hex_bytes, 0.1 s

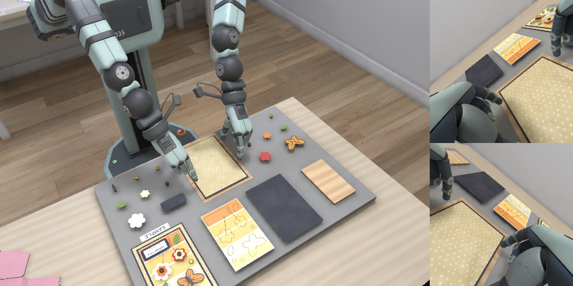R -103 662 543, 21 97 13, 51 1 -86, 48, tips 13 -2 105, 13 80 105, 5 37 62, -8 34 56. L 11 664 610, -23 97 -12, -51 -1 86, 49, tips 13 3 105, 13 -81 105, 5 -36 63, -9 -34 55. Base. Camera 1516, -4 73 68, 100 5 0

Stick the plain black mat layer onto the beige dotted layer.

7FD7F97FA80080080066680080080080080080080080080080080080080C8097F980080080067980080080080080080080080080080080080081C80D801
